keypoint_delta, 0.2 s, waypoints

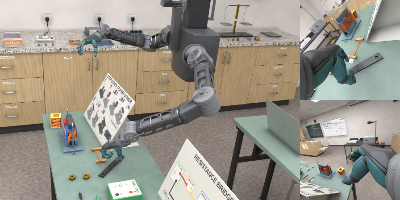R -324 677 2092, 11 69 -71, -89 -25 -38, 69, tips 15 5 124, 21 88 126, 4 89 125, -12 89 122. L -109 984 1420, 1 100 -1, 92 -1 -40, 20, tips 17 -23 106, 17 -72 108, 6 -44 74, -10 -40 66. Base. Camera 1024, 3 42 91, 100 -8 0

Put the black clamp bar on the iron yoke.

R500500500504501502496499498t500500500i500500500m500500500r499499500 L501524500496501503504501499t500500500i500500500m500500500r500500499 B500500500
